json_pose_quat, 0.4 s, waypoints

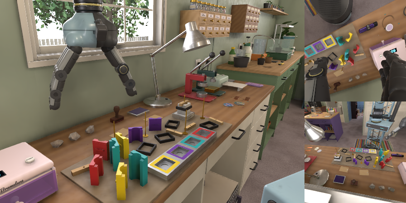R 541 376 271, 0 0 -100, 0 100 0, 152, tips 0 -92 176, 30 90 178, 0 90 178, -30 90 178. Camera 32 463 415, 86 -40 -32, -42 -91 1
{"arm": {"position": [0.541, 0.376, 0.271], "rotation": [0.001, 0.000, -1.000, 0.000], "gripper": 0.152, "thumb": [0.000, -0.092, 0.176], "index": [0.030, 0.090, 0.178], "middle": [0.000, 0.090, 0.178], "ring": [-0.030, 0.090, 0.178]}}

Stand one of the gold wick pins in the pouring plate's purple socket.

{"arm": {"gripper": 0.141, "thumb": [0.000, -0.082, 0.176], "index": [0.030, 0.080, 0.178], "middle": [0.000, 0.080, 0.178], "ring": [-0.030, 0.080, 0.178]}}
